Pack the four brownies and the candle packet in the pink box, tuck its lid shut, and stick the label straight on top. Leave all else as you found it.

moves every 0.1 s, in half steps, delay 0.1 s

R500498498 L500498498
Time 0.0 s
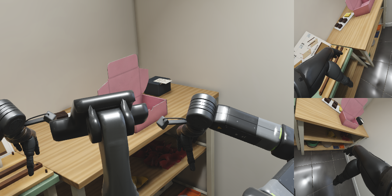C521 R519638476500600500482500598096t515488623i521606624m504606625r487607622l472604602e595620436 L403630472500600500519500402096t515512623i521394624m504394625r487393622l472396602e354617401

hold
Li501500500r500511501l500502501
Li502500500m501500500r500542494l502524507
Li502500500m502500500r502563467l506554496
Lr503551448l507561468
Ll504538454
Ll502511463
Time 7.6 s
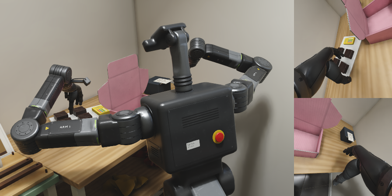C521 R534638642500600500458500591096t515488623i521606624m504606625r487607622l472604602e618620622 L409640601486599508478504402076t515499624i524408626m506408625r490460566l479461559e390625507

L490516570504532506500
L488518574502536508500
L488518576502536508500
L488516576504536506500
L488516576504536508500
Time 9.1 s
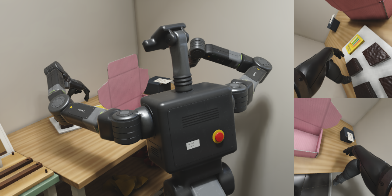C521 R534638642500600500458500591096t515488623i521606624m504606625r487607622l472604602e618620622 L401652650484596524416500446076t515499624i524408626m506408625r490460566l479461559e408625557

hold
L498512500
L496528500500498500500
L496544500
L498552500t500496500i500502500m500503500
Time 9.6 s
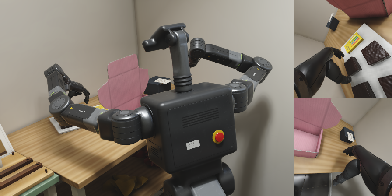C521 R534638642500600500458500591096t515488623i521606624m504606625r487607622l472604602e618620622 L400658650484596524416500445076t515499624i524408626m506408625r490460566l479461559e408628557

R500498498 L498548498t500494500i500504500m500505500
L500532498t500494500m500505500
L500514498502498500500t500494500i500504500m500505500
L502504498t500495500i500504500m500505500
Lt500495500i500504500m500505500
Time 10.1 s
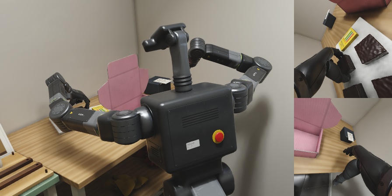C521 R534638642500600500458500591096t515488623i521606624m504606625r487607622l472604602e618620622 L400666650484596525417500445061t515491624i524414626m506415625r490460566l479461559e408632556

Lt500495500i500504500m500505500
Lt500501500i500504500m501500500
Lt500501500i500504500
Lt500497500i500501500m500502500r500500499
Lt500493500r500500497l500499498
hold
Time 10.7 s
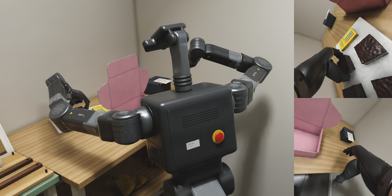C521 R534638642500600500458500591096t515488623i521606624m504606625r487607622l472604602e618620622 L400666650484596525417500444058t515490624i524418626m507416625r490460566l479461559e408632556

Li500501500m500503500r500500497l500500497
Li500502500m500503499r500500497l500500498
Lt500496500l500499498
Lr499499498
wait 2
L500480498
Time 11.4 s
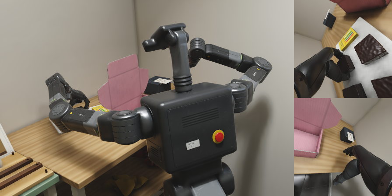C521 R534638642500600500458500591096t515488623i521606624m504606625r487607622l472604602e618620622 L400666650484596525417500444055t515487624i524418626m506418625r490459561l479460555e408632556

L500460496
L502434492
L504420480t500496500i500502500m500503500e492462492
L508432448500498500500e466480452
L512454414500496500500e446504414
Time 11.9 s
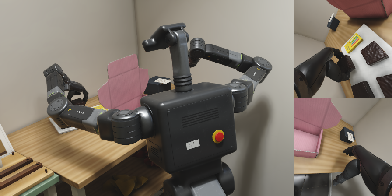C521 R534638642500600500458500591096t515488623i521606624m504606625r487607622l472604602e618620621 L400652648484595525417500444054t515487625i524418626m506418625r490459561l478460555e407627555

L512476392500494500500e444520396
L512480388500494498500e452512394
L514484388498494498500
L518486390498494498500t500496500i499503500m500503500
L522484392500494500500
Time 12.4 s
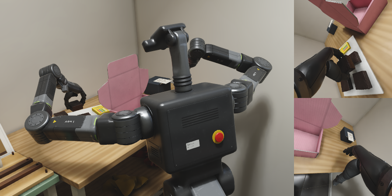C521 R534638642500600500458500591096t515488623i521606624m504606625r487607622l472604602e618620622 L403646620482595524420500440053t515487625i524418626m506419625r490459561l478460555e394629528

L526486392500494498500
L536486392498494498500
L546486398498492498500
L562486410498492500500
L576488424498494500500
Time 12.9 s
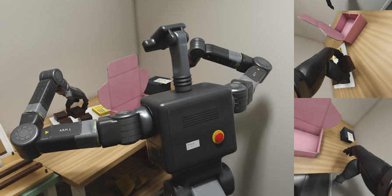C521 R534638642500600500458500591096t515488623i521606624m504606625r487607622l472604602e618620622 L414643590480595522425500434052t515486625i523420626m506419626r490459561l478460555e391627497

L594490446500494498500t500495499e506482464
L606494470500492498500
L610496498500492498500
L606500524498494498500
L596502548498494498500
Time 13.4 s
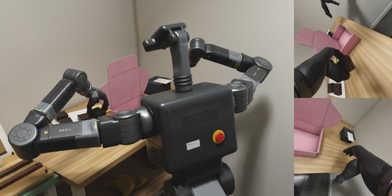C521 R534638642500600500458500591096t515488623i521606624m504606625r487607622l472604602e618620622 L438642584479595521429500430051t515486624i523420626m506419626r490459561l478460555e391625496

L586502566500494500500e506498630
L576502580500494500500
L566502586500494500500
L562504590502494500500
L556504586502494500500
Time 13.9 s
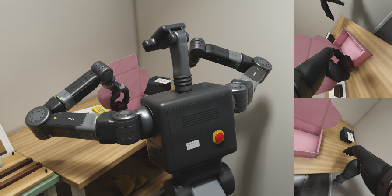C521 R534638642500600500458500591096t515488623i521606624m504606625r487607622l472604602e618620622 L458643603478596519433499426051t515485624i523420626m506419626r490459561l478460555e394625530

L544502568502494500500
L530500546
L514500522
hold
Lt499496500i500502500m500503500
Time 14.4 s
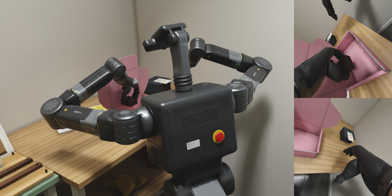C521 R535638642500600500458500591096t515488623i521606624m504606625r487607622l472604602e618620622 L468644617477596518436499423051t515485624i523420626m506419626r490459561l478460555e403625549

hold
hold
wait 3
L498496498
hold
hold
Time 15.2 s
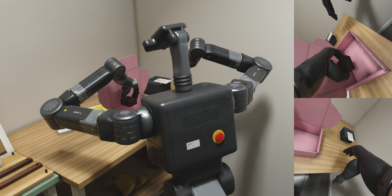C521 R534638642500600500458500591096t515488623i521606624m504606625r487607622l472604602e618620622 L467644617477596519435500424050t515486624i523420626m506420626r490459561l478460555e402625548

L498498496
hold
L498500498
L496514502
L492534506500498500500
